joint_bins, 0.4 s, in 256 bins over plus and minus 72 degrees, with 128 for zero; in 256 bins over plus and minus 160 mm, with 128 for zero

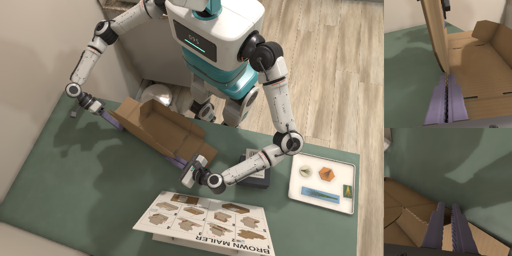R joints 67 40 -74 59 120 -77 1, 544 -167 29, -10 70 -71, 10 -70 -71, 12. L joints 34 48 -45 84 127 -59 -84, 495 122 53, 13 -93 -34, -99 -14 0, 2. Torso joints 391. Base. Camera 566 469 1023, -22 -34 -91, -67 74 -11

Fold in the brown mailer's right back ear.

125 142 123 164 126 145 145 25 128 128 128 128 128 128 128 1 126 128 128 128
